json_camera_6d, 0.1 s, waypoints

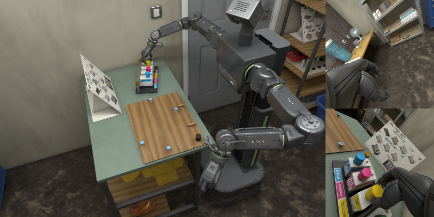R -110 -337 1799, 7 72 69, -84 42 -35, 24, tips 13 17 104, 20 55 105, 5 53 106, -9 36 47, -18 35 42. L 175 294 975, 7 72 69, 60 -58 55, 39, tips 13 -13 105, 20 -65 106, 6 -65 105, -9 -34 56, -18 -33 50. Base. Camera 1127, -7 -72 -69
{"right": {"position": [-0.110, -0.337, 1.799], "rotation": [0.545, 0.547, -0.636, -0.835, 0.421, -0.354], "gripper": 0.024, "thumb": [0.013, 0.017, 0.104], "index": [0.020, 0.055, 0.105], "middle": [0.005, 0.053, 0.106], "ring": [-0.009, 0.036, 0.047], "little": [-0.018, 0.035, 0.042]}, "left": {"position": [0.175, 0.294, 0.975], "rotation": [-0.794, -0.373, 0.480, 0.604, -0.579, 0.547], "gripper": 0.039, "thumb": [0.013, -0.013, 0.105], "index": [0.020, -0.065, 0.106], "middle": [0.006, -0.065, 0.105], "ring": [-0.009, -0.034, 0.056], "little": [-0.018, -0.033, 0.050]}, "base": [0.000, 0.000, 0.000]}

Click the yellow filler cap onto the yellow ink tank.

{"right": {"position": [-0.110, -0.337, 1.799], "rotation": [0.545, 0.549, -0.634, -0.835, 0.422, -0.353], "gripper": 0.009, "thumb": [0.015, 0.040, 0.099], "index": [0.018, 0.043, 0.102], "middle": [0.005, 0.043, 0.101], "ring": [-0.008, 0.035, 0.048], "little": [-0.018, 0.035, 0.042]}, "left": {"position": [0.175, 0.295, 0.974], "rotation": [-0.793, -0.377, 0.479, 0.605, -0.583, 0.542], "gripper": 0.039, "thumb": [0.013, -0.013, 0.105], "index": [0.020, -0.065, 0.106], "middle": [0.006, -0.066, 0.105], "ring": [-0.009, -0.033, 0.056], "little": [-0.018, -0.033, 0.048]}, "base": [0.000, 0.000, 0.001]}
